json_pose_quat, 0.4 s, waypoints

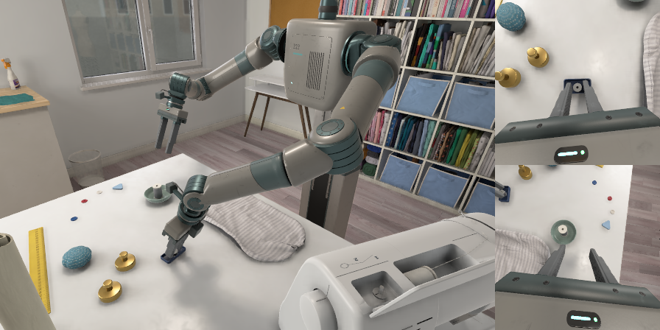R 591 -289 171, 41 9 -91, 21 -98 0, 61. L 733 101 27, 18 -38 -91, -91 -42 0, 29. Camera 947 741 654, -53 -71 -47, -81 59 2
{"right": {"position": [0.591, -0.289, 0.171], "rotation": [0.023, -0.971, -0.102, -0.214], "gripper": 0.061}, "left": {"position": [0.733, 0.101, 0.027], "rotation": [0.115, 0.823, -0.526, 0.183], "gripper": 0.029}}

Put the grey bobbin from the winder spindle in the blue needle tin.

{"left": {"position": [0.724, 0.122, 0.101], "rotation": [0.116, 0.823, -0.526, 0.182], "gripper": 0.054}}
